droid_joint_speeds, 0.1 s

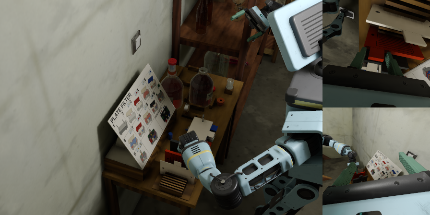R joints 59 59 -13 130 -79 47 -26, 393 -169 578, 47 88 -7, 81 -40 43, 110. L joints 73 57 -83 104 88 -62 -43, 426 234 125, 3 -38 -93, 100 7 0, 50. Torso joints 510. Base. Camera 67 1290 1544, 31 -64 -71, -90 -44 0

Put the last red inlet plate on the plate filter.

[0.00, 0.00, 0.00, 0.00, 0.00, 0.00, 0.00, 0.00, 0.00, 0.00, 0.00, 0.00, 0.00, 0.00, 0.00, 0.74, 0.000, 0.000, 0.000, 0.00]
